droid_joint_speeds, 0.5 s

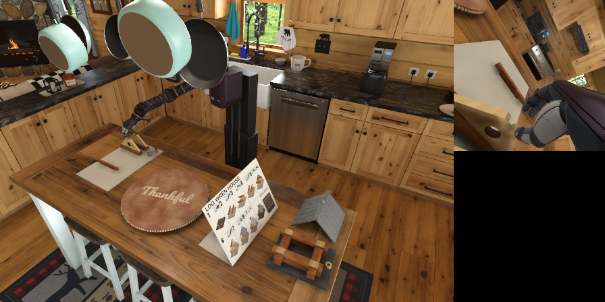R joints 45 44 -43 83 33 -51 9, 625 -299 1056, 28 -24 -93, 93 30 20, 24, tips 13 21 105, 20 58 105, 5 58 105, -8 34 56, -18 33 50. Torso joints 827. Base. Camera 1197 1324 2043, -54 -61 -58, -75 67 -1

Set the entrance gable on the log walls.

[-0.03, -0.02, 0.00, -0.04, -0.03, 0.05, 0.00, 0.70, 0.000, 0.000, 0.000, 0.000, 0.000, 0.000, 0.000, 0.000, 0.000, 0.000, 0.000, 0.000, 0.000, 0.000, 0.000, 0.000, 0.000, 0.000, 0.000]
